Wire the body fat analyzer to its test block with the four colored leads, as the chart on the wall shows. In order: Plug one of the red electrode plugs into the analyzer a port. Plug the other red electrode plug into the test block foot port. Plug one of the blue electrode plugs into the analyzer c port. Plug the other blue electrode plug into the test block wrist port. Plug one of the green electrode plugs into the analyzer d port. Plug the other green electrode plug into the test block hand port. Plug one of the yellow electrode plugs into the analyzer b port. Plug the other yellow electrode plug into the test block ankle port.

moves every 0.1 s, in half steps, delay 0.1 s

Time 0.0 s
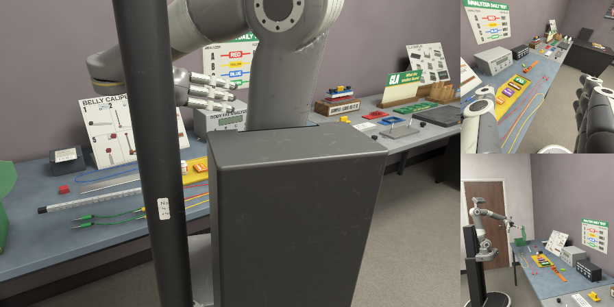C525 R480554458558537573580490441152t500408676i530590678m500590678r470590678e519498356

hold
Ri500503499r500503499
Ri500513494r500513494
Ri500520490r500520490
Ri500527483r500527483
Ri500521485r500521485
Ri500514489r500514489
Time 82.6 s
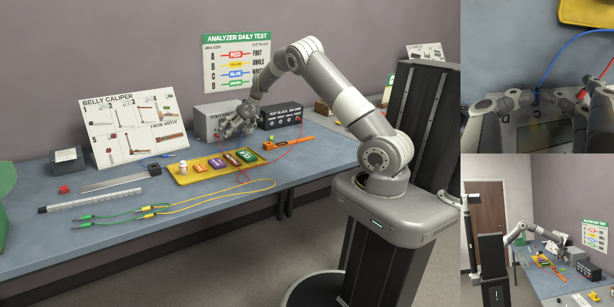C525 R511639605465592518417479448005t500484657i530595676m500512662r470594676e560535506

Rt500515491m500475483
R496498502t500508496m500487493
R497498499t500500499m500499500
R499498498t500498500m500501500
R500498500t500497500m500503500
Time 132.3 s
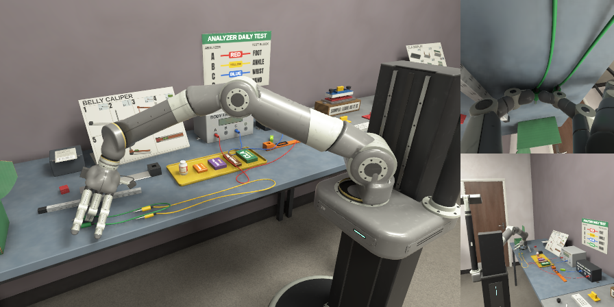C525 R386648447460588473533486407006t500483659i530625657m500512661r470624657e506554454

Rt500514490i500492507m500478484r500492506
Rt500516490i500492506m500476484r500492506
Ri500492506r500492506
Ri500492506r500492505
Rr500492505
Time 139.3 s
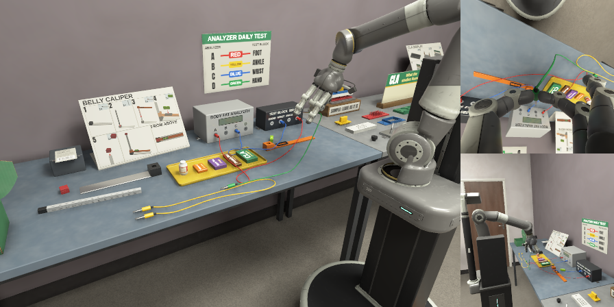C525 R583592539470595513435490424006t500482659i530595676m500511660r470595676e655498451

hold
hold
hold
R496500502
R486504516501504502500
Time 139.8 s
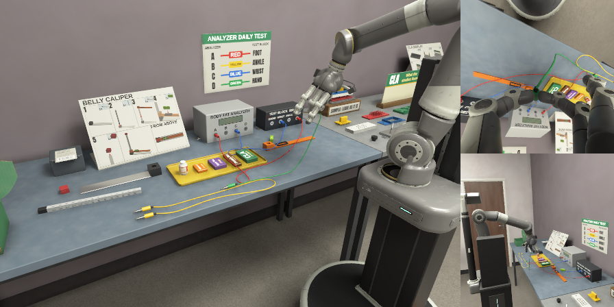C525 R582592538470595513435490424006t500482659i530595676m500511660r470595676e655498451

R470510535501506502500
R453516554502510504500
R440520569503514505500
R431522583504516507500
R426524590504518507500
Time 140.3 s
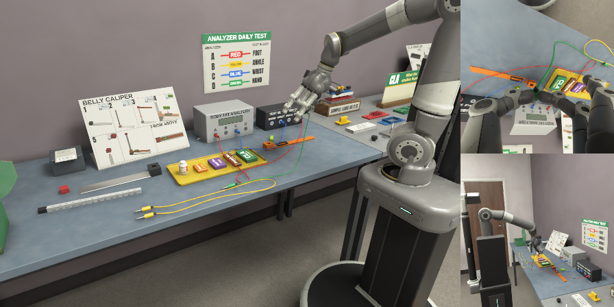C525 R572595550469594516430489429006t500482659i530595676m500511660r470595676e643496460

R422526592504518509500
R422524592504518509500
R423524593504518509500
R422524592505518511500
R425524588503518512500
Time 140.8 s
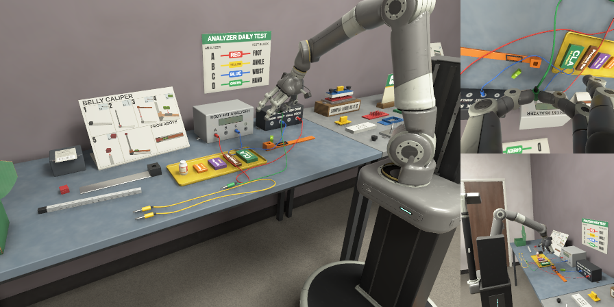C525 R551602575467592522420485442006t500482659i530595676m500511660r470595676e615500478

R430522584503516512500
R440518572504512509500
R453514554504510507500m500477485
R475506530
hold
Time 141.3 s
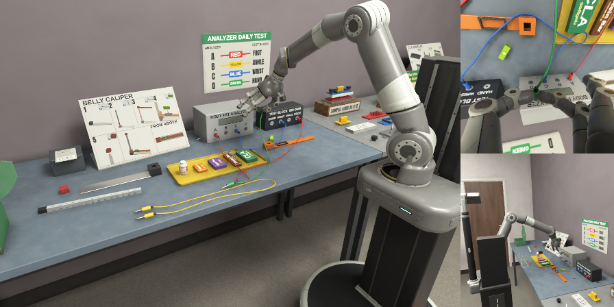C525 R533608595464589528414480453006t500482659i530595676m500511660r470595676e598510493

hold
R501498497504500503500
hold
hold
hold
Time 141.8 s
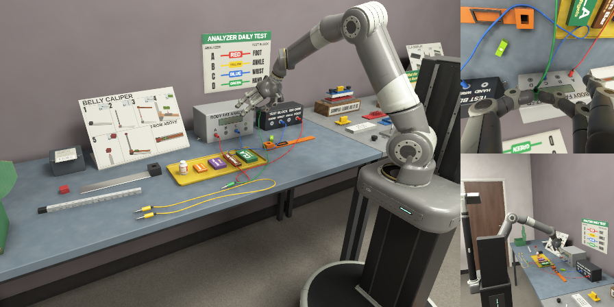C525 R532608596463588530414479453006t500482659i530595676m500511660r470595676e598510493

R500522500
R498550501
R496580502500502500500
R495596504503502501500
R489598519
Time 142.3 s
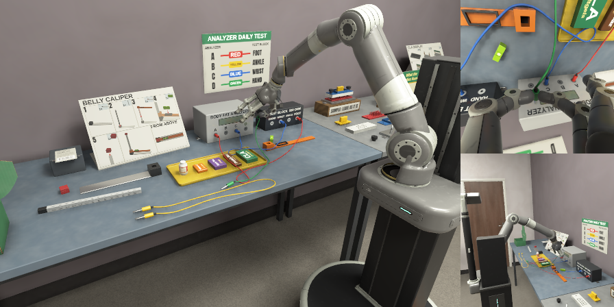C525 R531621597463588530414479454006t500482659i530595676m500511660r470595676e594514498

R483588533
R479564539501502502500
R482538536
R490514520
hold
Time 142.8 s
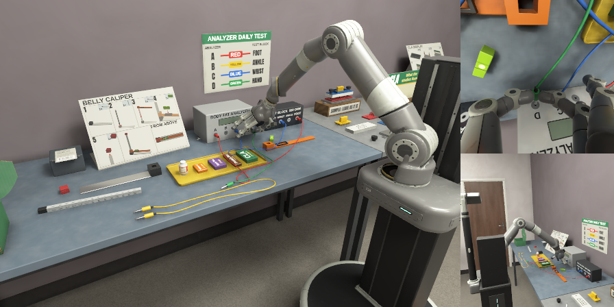C525 R527639605463587531413479455006t500482659i530595676m500511660r470595676e588524509

hold
hold
hold
hold
hold
R499500503
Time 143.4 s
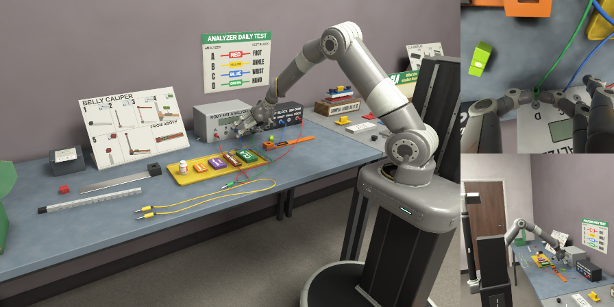C525 R527639605462587532413479455006t500482659i530595676m500511660r470595676e589524509

R496500506502498499500
R495502509
R495500509
R495500509
R495500509
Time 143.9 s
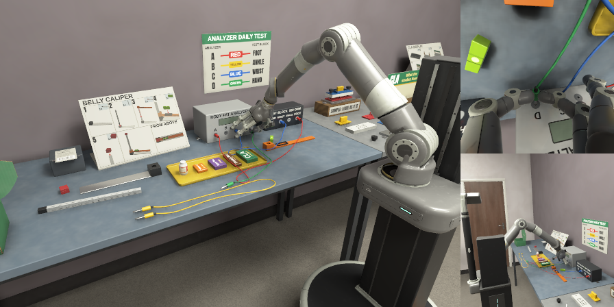C525 R526639607462587532414480454006t500482659i530595676m500511660r470595676e588525510

R495500509
R495500509
R495498509501498502500
R495498509501496502500
R496498511500494500500
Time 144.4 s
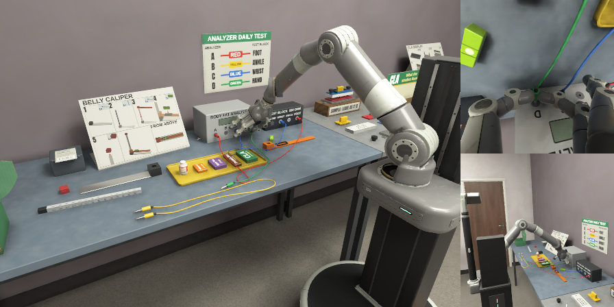C525 R524639610462587532414479453006t500482659i530595676m500511661r470595676e587527512

R494498510500494500500
R493498512501494502500
R491500513501492502500
R492498511
R495498507
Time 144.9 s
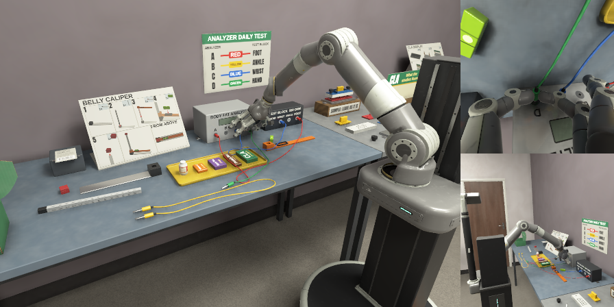C525 R523639612460587529417479448006t500483659i530595676m500512661r470595676e588529515

R495498507502498499500
hold
hold
R496498502t500508495m500487493
R498498501t500500501m500499500
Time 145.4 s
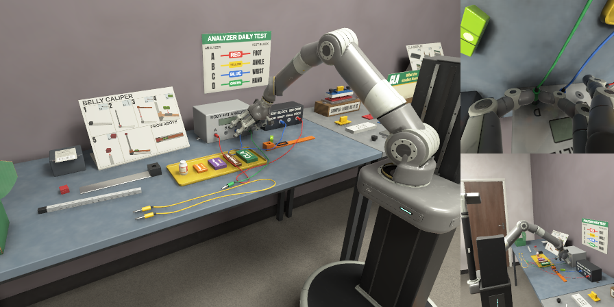C525 R523639612460587529418480447006t500483658i530595676m500512661r470594676e588529515

R500498500t500498500m500501500
R502500499t500497500m500503500
R504504494504500503500t500495500m500505500
R506506486504500505500t500496500i500508496m500507500r500509496
R505510484504500503500t500499499i500517491m500504499r500519490
R503512487503500501500i500517490r500522486
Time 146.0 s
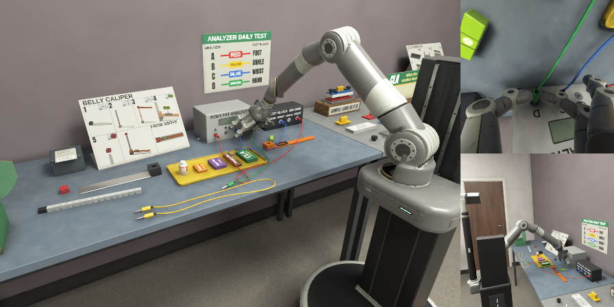C525 R524640610458585531418479446014t500479659i530597675m500516661r470596676e590527515

R501508493503500501500i500516489r500518487
Rt500501500i500514490r500512491
Rr500508494
Ri500506495
hold
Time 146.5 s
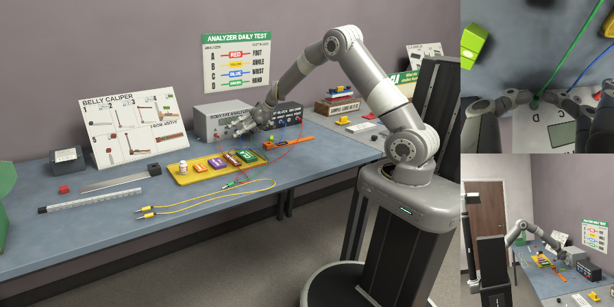C525 R524642609457584533418480446015t500479658i530623659m500518661r470624658e592526515

R500500500i500502498
Ri500504496r500500499
hold
Rt500504500i500503497m500495500
R499500503t500505500
